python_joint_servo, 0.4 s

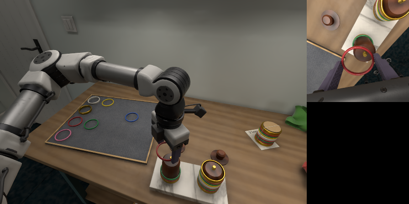R joints -21 106 80 117 71 92 -57, 559 -271 148, 1 1 -100, -66 -75 -1, 67. Torso joints 582. Base. Camera 285 -335 538, 75 29 -60, 34 -94 -2
arm.servo_j([-0.359, 1.858, 1.392, 2.037, 1.240, 1.604, -0.992])
arm.gripper.move(0.067)
torso.move(0.582)
base.move(0.000, 0.000, 0.000)

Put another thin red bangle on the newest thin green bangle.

arm.servo_j([-0.312, 1.865, 1.401, 2.022, 1.239, 1.593, -1.022])
arm.gripper.move(0.061)
